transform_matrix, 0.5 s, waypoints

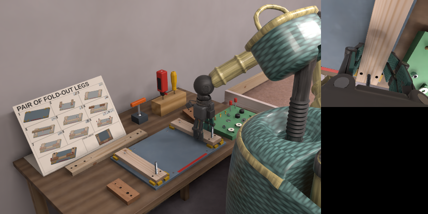R 633 -167 41, 0 0 -100, 20 -98 0, 57. Camera -418 644 862, 77 -44 -46, -52 -85 -5
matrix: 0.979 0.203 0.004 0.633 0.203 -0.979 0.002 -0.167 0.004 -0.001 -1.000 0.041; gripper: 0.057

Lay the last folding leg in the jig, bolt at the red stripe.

matrix: 0.979 0.204 0.002 0.633 0.204 -0.979 0.006 -0.167 0.003 -0.006 -1.000 0.033; gripper: 0.040
